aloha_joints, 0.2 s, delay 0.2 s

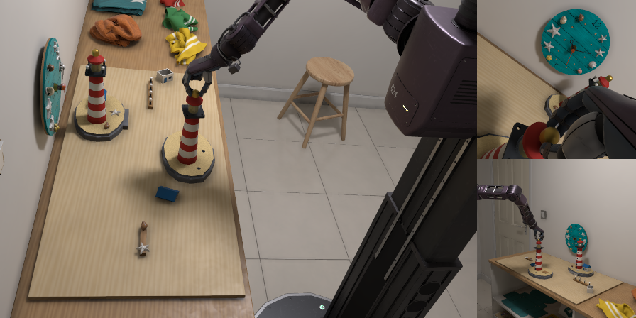R joints 103 64 -144 101 32 -33 92, 491 -354 279, -1 0 -100, 98 -21 0, 14, tips 13 27 104, 20 55 105, 5 53 105, -8 33 53, -18 33 48. Torso joints 917. Base. Camera 669 784 1032, -22 -74 -64, -98 14 17
[1.789, 1.112, -2.516, 1.765, 0.560, -0.575, 1.599, 0.18, 0.013, 0.027, 0.104, 0.020, 0.055, 0.105, 0.005, 0.053, 0.105, -0.008, 0.033, 0.053, -0.018, 0.033, 0.048, 0.917, 0.000, 0.000, 0.000]

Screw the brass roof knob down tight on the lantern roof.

[1.650, 0.991, -2.319, 1.765, 0.733, -1.097, 2.079, 0.00, 0.014, 0.035, 0.102, 0.019, 0.050, 0.104, 0.005, 0.048, 0.104, -0.008, 0.033, 0.050, -0.017, 0.034, 0.045, 0.917, 0.000, 0.000, 0.000]
